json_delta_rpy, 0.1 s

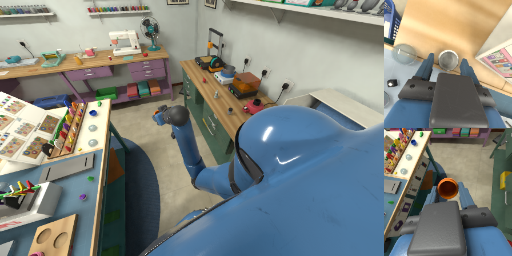R 555 -228 1079, 81 0 -58, 0 -100 0, 49. L 390 880 850, 6 47 -88, 99 -13 0, 66. Base. Head -40 49. Camera 90 -50 1520, 51 -43 -75, -64 -77 0

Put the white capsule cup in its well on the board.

{"right": {"grip": 0.50}, "left": {"grip": 0.50}}
